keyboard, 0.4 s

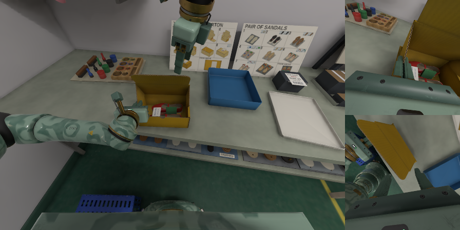R 32 188 352, -11 98 18, 42 -12 90, 64. L -144 373 353, 1 38 92, 100 -4 1, 2. Base. Head 0 52. Camera 494, 0 79 61, 100 0 0

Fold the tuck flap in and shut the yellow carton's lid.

R> a20 f16 w42 k8 q19 l8 z8 L> z2
